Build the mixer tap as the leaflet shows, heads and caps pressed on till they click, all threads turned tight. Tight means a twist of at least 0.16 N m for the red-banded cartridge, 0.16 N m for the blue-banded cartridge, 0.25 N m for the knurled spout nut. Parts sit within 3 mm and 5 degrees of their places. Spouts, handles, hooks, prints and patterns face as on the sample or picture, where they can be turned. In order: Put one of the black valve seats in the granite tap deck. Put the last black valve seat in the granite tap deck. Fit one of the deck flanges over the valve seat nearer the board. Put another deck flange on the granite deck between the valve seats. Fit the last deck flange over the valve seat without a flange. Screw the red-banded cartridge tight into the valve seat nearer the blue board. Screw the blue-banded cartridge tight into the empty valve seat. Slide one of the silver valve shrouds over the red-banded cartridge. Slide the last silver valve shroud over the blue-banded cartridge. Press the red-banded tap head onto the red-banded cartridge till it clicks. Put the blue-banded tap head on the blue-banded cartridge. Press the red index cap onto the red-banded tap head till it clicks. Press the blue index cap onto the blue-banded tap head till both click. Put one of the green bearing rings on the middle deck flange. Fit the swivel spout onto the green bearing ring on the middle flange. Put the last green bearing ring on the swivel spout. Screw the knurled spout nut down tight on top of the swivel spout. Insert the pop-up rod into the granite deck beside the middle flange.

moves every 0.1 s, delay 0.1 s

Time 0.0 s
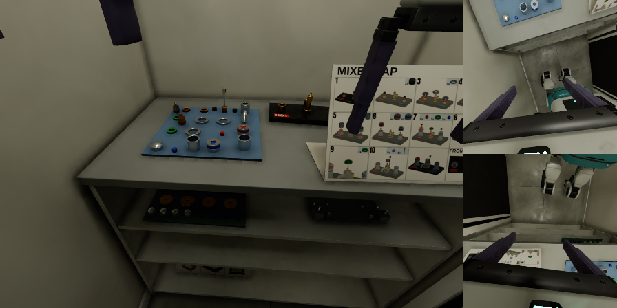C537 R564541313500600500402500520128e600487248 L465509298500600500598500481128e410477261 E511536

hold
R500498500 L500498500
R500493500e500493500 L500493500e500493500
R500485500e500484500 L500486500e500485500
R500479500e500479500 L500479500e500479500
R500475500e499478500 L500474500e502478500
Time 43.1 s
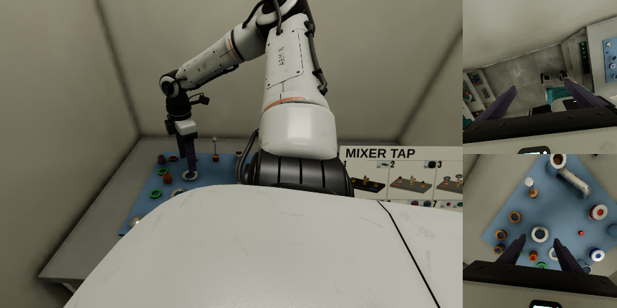C537 R466613384500600500550500413075e526510357 L432509191500600500519500598128e469477136 E421537

R500516500
R500526500
R500531500
R500526500
R500516500e501512504
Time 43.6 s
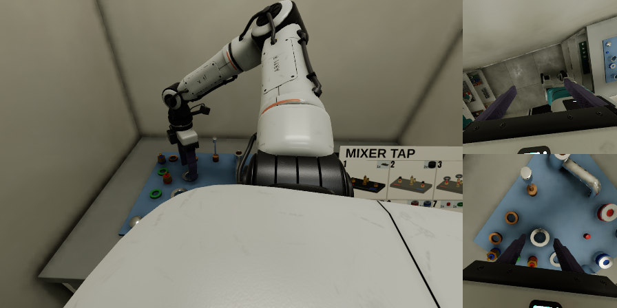C537 R466623384500600500550500413075e525516359 L432509191500600500519500598128e469477136 E421537

R500507499
hold
hold
R500500500500500500473
hold
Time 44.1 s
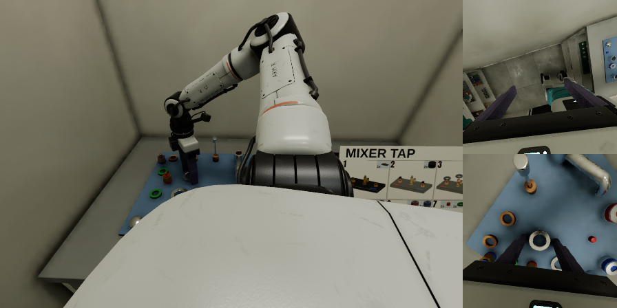C537 R466627384500600500550500413075e525519360 L432509191500600500519500598128e469477136 E421537

hold
hold
hold
hold
R500492500
R500481500500500500490
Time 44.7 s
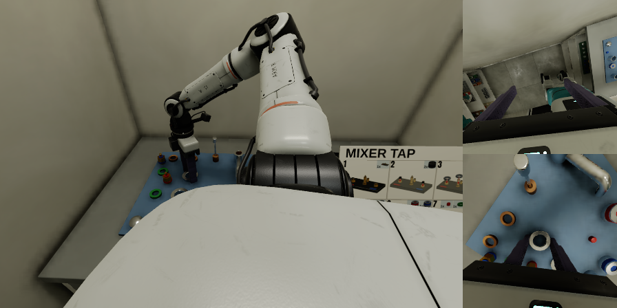C537 R466627384500600500550500413055e525519360 L432509191500600500519500598128e469477136 E421537

R500465500
R501454500500501500500
R505448503500505500500
R512451507499510500500
R524463515499516500500
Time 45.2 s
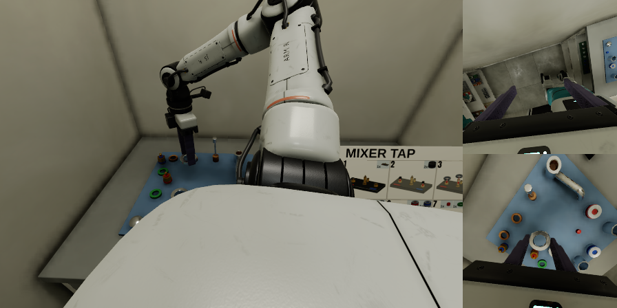C537 R468605385499600501545501411055e528507355 L432509191500600500519500598128e469477136 E421537

R536476523500520499500
R543488528500522499500
R546495529500522500500
R546499529500521500500
R546499529500521499500
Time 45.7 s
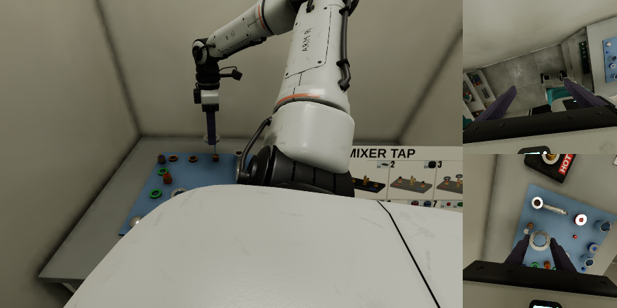C537 R489596398499600500508500400055e537500349 L432509191500600500519500598128e469477136 E421537

R547499528500522499500
R548498526500522499500
R549498524500521499500e511505499
R550499521501521499500e512506499
R551501516501522499500
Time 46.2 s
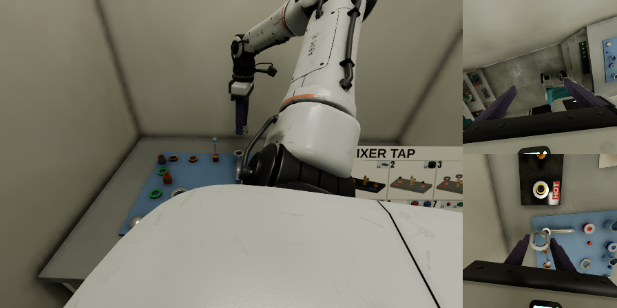C537 R515595412499600499468499405055e543502348 L432509191500600501519500598128e469477136 E421537

R553500511500522499500
R554499505500521500500
R554500499500521500500
R553502492500522499500
R552502486500522499500
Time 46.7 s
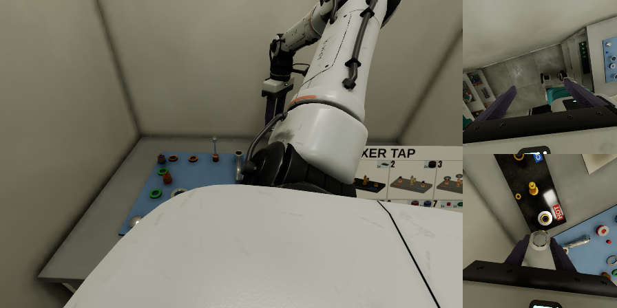C537 R544595415499600500432499426055e550503345 L432508191500600500519500598128e469477136 E421537

R550502480500521499500e519494483
R547503476500521499500
R542504477500521500500
R536506481499521500500
R523509487499517500500e497496500
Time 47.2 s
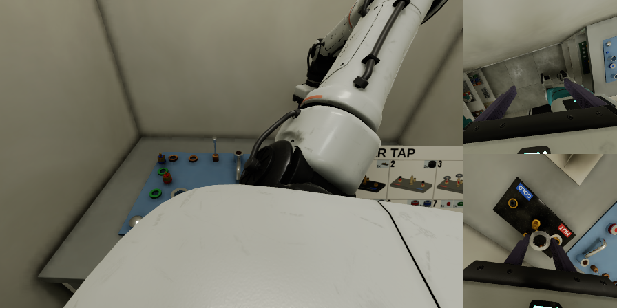C537 R569597404499600501409499459055e560499336 L432508191500600500519500598128e469477136 E421537

R512511494499513499500e490496506
R505507498500507499500e492498505
hold
R500500499
hold
